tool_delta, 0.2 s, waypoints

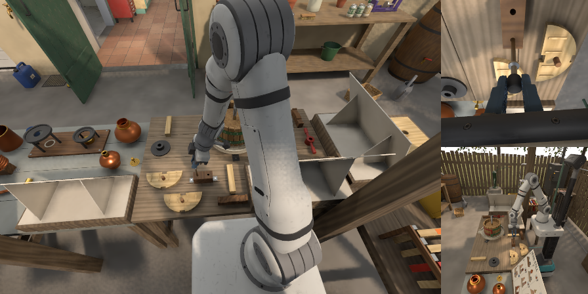R -108 665 414, -35 93 -5, 18 1 -98, 18. Base. Head -5 53. Camera 819, 0 80 60, 100 0 0

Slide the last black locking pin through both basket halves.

R491493470501500501482 B500500500 E499500
